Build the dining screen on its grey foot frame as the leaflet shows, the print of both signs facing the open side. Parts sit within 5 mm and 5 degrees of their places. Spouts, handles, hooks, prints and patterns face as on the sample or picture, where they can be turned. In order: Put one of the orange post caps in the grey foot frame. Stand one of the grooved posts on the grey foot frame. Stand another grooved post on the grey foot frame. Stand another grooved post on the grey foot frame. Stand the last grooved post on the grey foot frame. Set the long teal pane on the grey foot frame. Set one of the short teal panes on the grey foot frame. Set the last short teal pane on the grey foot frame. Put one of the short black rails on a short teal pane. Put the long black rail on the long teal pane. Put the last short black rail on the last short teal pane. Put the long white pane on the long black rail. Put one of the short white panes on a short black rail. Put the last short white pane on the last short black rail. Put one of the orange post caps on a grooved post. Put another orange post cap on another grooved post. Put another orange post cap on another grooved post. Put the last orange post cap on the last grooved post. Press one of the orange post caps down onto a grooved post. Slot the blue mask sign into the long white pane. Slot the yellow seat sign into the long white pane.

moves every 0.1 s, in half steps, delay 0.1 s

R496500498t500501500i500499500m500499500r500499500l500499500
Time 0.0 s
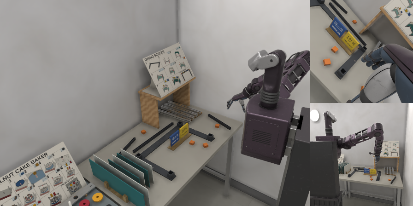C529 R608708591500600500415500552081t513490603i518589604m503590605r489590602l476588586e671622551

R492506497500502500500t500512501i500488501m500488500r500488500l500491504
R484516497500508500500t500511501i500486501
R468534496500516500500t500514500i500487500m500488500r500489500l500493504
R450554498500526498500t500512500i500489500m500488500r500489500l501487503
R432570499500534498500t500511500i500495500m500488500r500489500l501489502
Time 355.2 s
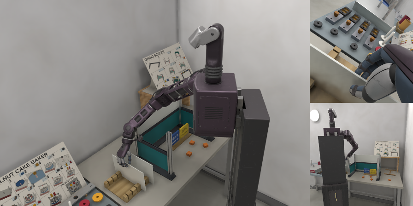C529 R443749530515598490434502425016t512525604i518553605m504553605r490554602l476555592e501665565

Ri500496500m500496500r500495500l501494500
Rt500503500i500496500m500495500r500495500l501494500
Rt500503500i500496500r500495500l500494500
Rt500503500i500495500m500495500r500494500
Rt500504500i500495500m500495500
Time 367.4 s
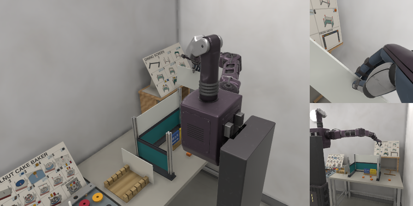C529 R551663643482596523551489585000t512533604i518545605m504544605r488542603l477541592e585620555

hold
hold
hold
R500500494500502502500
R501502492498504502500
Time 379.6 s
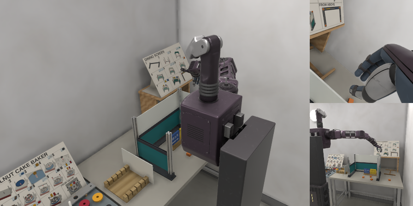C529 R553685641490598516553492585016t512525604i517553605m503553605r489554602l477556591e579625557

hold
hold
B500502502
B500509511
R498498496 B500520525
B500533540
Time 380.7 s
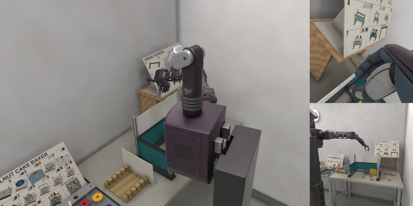C529 R489685615486598513531492595016t512525604i517553605m503553605r489554602l477556591e539625542

B497560573
B498555568
B498549560
B499540549
B499529535
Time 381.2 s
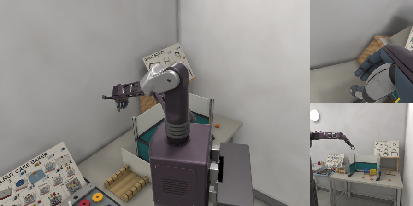C529 R431685572484598510507492599016t512525604i517553605m503553605r489554602l477556591e496625513

B500517520
hold
hold
hold
hold
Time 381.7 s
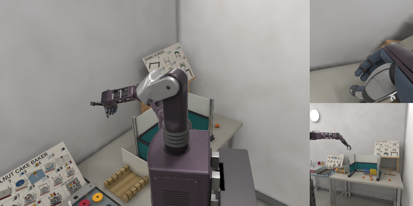C529 R421686562483598509503492600016t512525604i517553605m503553605r489554602l477556591e486626502

hold
R507506485500504500500
R519522487500510500500
R537548481498520502500
R550568474496528502500
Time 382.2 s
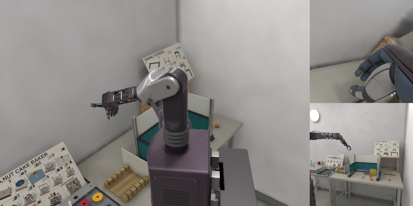C529 R422687561483598509505492600016t512525604i517553605m503553605r489554602l477556591e487626503

R560584465494534502500
R563592459494538502500
R563596457494540502500
R563596459496538502500
R563596461494538502500e489528493
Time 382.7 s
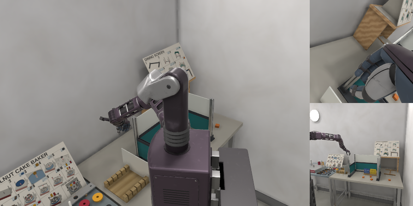C529 R437710552483598510536497593016t512525604i517553605m503553605r489554602l477556591e490632503

R563594461494538502500
R559590463494536500500
R554582466496532500500
R540558475496524500500
R527538482498516500500
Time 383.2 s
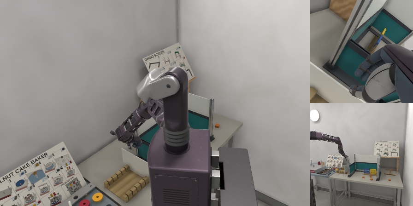C529 R451733544485598511562501579016t512525604i517553605m503553605r489554602l477556591e487641501

R513518489498508500500
hold
hold
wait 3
R500498500
hold
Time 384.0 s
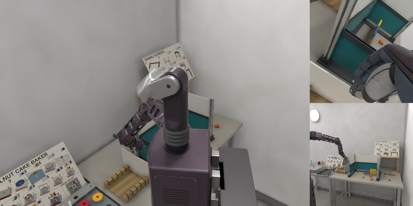C529 R454736542485598510566502575016t512525604i517553605m503553605r489554602l477556591e486643500

hold
hold
R502506498
R502518498
R502532500
R502542502
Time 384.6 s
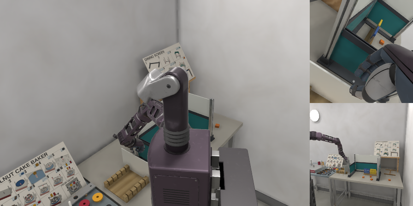C529 R454738543485598510566502575016t512525604i517553605m503553605r489554602l477556591e486645500

R502544500
R502538500
R502528498
R502520498
R502512496
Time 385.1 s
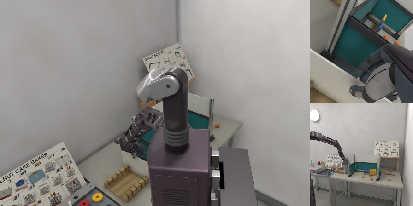C529 R454747543485598510566502575016t512525604i517553605m503553605r489554602l477556591e481653495

hold
hold
hold
Rt500504500i500496500m500496500r500494500l500495500
hold
Rt500504500i500495500m500496500r500494500l500495500
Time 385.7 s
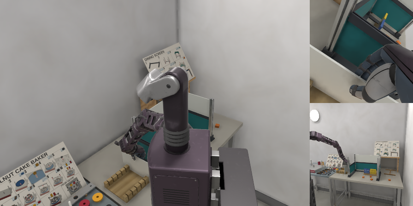C529 R454749543485598510566502575014t512526604i517552605m503553605r489553602l477555591e481655494

Rt500504500i500495500m500495500r500494500l500495500
Ri500495500r500494500l500495500
Rt500504500i500495500m500495500l500495500
Rt500501500i500495500m500495500r500498499l500496500
Rt501510497i500495498m500498499r501497499l500496500
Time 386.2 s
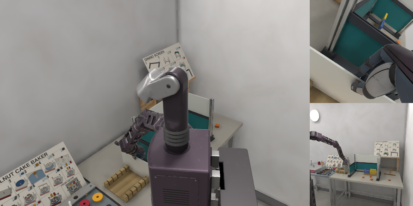C529 R454749543485598510566502575002t512530605i517545606m503546605r489544603l477546592e481655494

R500498498t503522490i499490494m500497497r501496498
Rt504531483i499486492m501494496r501495498
Rm501494496l501498499
Ri500484492m501493496
Rt504528485
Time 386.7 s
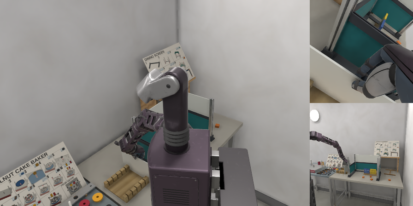C529 R454749543485598510566502575000t513533604i517544605m504544604r489544603l476543592e481655494

hold
R502496498500502502500
hold
hold
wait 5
R504494496500498500500
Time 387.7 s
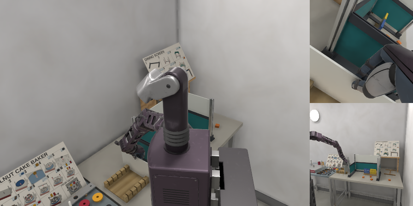C529 R454749544485598510566503575000t513533604i516543605m504544604r489544603l476543592e481655494

R504490496500492500500
R502486496500486500500
R502482498500482500500
R502476496500478500500
R504466496500478502500
